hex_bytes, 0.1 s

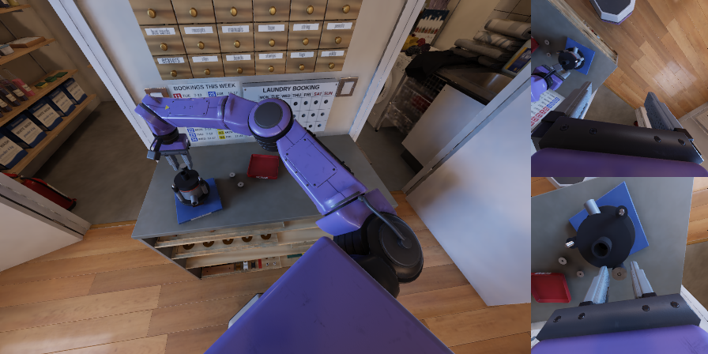R -299 468 442, 0 100 0, -100 0 -9, 38. L -445 146 189, 0 100 0, -77 0 -64, 94. Base. Head -40 50. Camera 630, 0 77 64, 100 0 0

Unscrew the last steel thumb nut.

8018027FC8017FDADC976800800800800800800000800800800800800
